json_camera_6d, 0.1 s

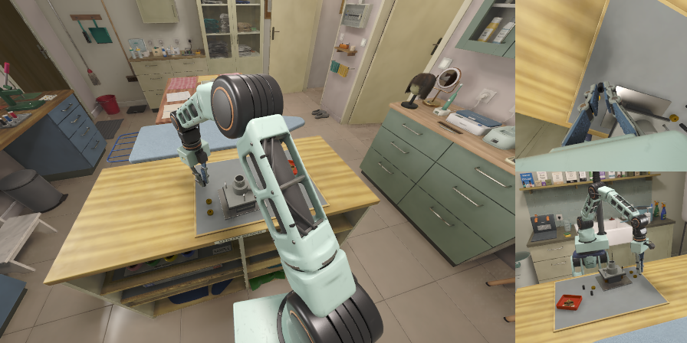R -230 38 761, -1 72 69, 61 -55 57, 13. Base. Camera 649, 0 -72 -69
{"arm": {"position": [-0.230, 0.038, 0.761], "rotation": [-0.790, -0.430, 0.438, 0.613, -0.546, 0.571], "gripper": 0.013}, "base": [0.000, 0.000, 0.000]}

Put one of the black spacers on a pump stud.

{"arm": {"position": [-0.214, 0.006, 0.726], "rotation": [-0.840, -0.380, 0.386, 0.542, -0.581, 0.607], "gripper": 0.008}, "base": [0.000, 0.000, 0.000]}
